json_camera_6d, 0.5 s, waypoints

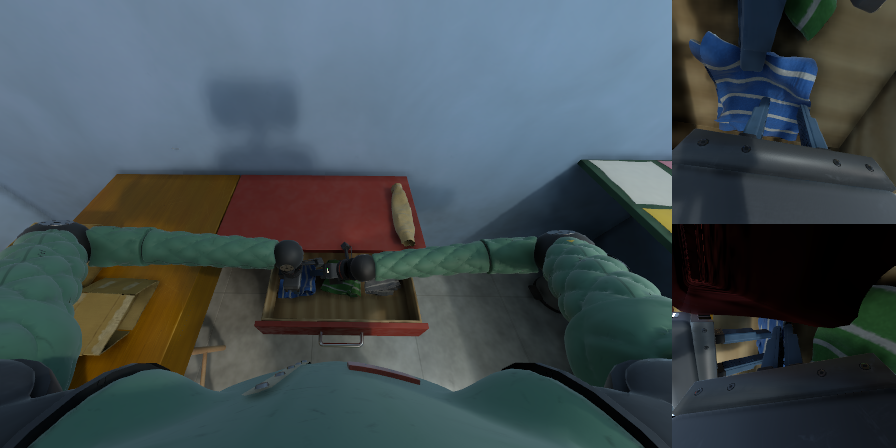R -79 181 826, -81 20 56, 59 16 79, 4. L -137 217 800, 0 62 79, -1 79 -62, 39. Base. Head 0 52. Camera 1435, 0 -62 -79
{"right": {"position": [-0.079, 0.181, 0.826], "rotation": [-0.069, -0.966, 0.249, 0.588, 0.163, 0.792], "gripper": 0.004}, "left": {"position": [-0.137, 0.217, 0.800], "rotation": [1.000, 0.009, -0.003, -0.009, 0.785, -0.619], "gripper": 0.039}, "base": [0.000, 0.000, 0.000], "head": [-0.001, 0.900]}

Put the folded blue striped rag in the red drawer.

{"right": {"position": [-0.079, 0.181, 0.826], "rotation": [-0.069, -0.966, 0.249, 0.588, 0.162, 0.793], "gripper": 0.006}, "left": {"position": [-0.135, 0.227, 0.814], "rotation": [1.000, 0.009, -0.004, -0.009, 0.786, -0.618], "gripper": 0.039}, "base": [0.000, 0.000, 0.000], "head": [0.001, 0.899]}
